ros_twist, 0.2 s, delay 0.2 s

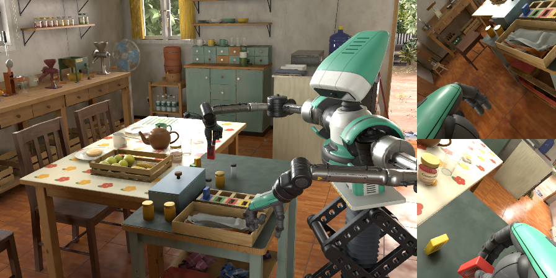R 530 -511 951, 0 0 -100, -31 -95 0, 11, tips 15 32 124, 23 60 125, 6 58 125, -10 42 56, -22 42 51. L 412 417 1003, 0 -1 -100, -78 63 0, 57, tips 15 -11 124, 24 -83 125, 6 -83 125, -10 -40 66, -22 -39 59. Base. Camera 590 1484 1594, -2 -96 -29, -100 3 -2

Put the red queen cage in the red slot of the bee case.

right_twist: {linear: {x: -0.015, y: 0.111, z: 0.013}, angular: {x: -0.01, y: 0.00, z: 0.64}}
right_gripper: {position: 0.000}
right_thumb: {thumb_x: 0.000, thumb_y: 0.000, thumb_z: 0.000}
right_index: {index_x: 0.000, index_y: 0.000, index_z: 0.000}
right_middle: {middle_x: 0.000, middle_y: 0.000, middle_z: 0.000}
right_ring: {ring_x: 0.000, ring_y: 0.000, ring_z: 0.000}
right_little: {little_x: 0.000, little_y: 0.000, little_z: 0.000}
left_twist: {linear: {x: 0.000, y: 0.000, z: 0.000}, angular: {x: 0.00, y: 0.00, z: 0.00}}
left_gripper: {position: 0.057}
left_thumb: {thumb_x: 0.000, thumb_y: 0.000, thumb_z: 0.000}
left_index: {index_x: 0.000, index_y: 0.000, index_z: 0.000}
left_middle: {middle_x: 0.000, middle_y: 0.000, middle_z: 0.000}
left_ring: {ring_x: 0.000, ring_y: 0.000, ring_z: 0.000}
left_little: {little_x: 0.000, little_y: 0.000, little_z: 0.000}
cmd_vel: {linear: {x: 0.000, y: 0.000}, angular: {z: 0.00}}
